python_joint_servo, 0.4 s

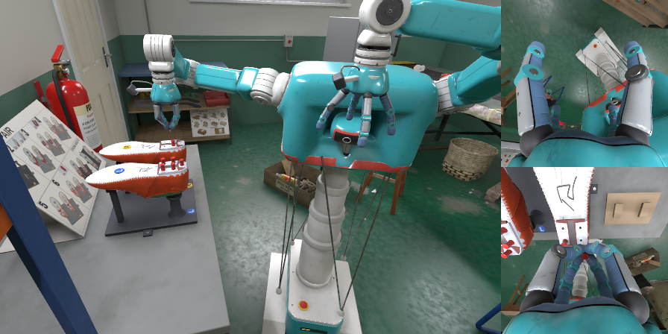R joints -49 79 75 121 -78 113 35, 189 -556 229, -1 -2 -100, -92 39 0, 5, tips 0 -8 122, 9 0 123, 0 10 122, -9 0 123. L joints 121 23 -70 82 -62 97 -2, 351 -55 326, 0 0 -100, 0 -100 0, 126, tips 0 73 123, 73 0 123, 0 -73 123, -73 0 123. Torso joints 413. Base. Camera 911 -198 535, -85 -12 -51, -16 99 2
right.servo_j([-0.862, 1.387, 1.301, 2.109, -1.358, 1.977, 0.613])
right.gripper.move(0.005)
right.move_thumb(0.000, -0.008, 0.122)
right.move_index(0.009, 0.000, 0.123)
right.move_middle(0.000, 0.010, 0.122)
right.move_ring(-0.009, 0.000, 0.123)
left.servo_j([2.107, 0.400, -1.222, 1.430, -1.074, 1.693, -0.032])
left.gripper.move(0.126)
left.move_thumb(0.000, 0.073, 0.123)
left.move_index(0.073, 0.000, 0.123)
left.move_middle(0.000, -0.073, 0.123)
left.move_ring(-0.073, 0.000, 0.123)
torso.move(0.413)
base.move(0.000, 0.000, 0.000)

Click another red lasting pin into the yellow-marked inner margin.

right.servo_j([-0.874, 1.380, 1.261, 2.139, -1.368, 1.925, 0.625])
right.gripper.move(0.000)
right.move_thumb(0.000, 0.005, 0.114)
right.move_index(-0.013, 0.000, 0.107)
right.move_middle(0.000, -0.011, 0.108)
right.move_ring(0.013, 0.000, 0.109)
left.servo_j([2.108, 0.401, -1.221, 1.428, -1.073, 1.694, -0.033])
torso.move(0.412)
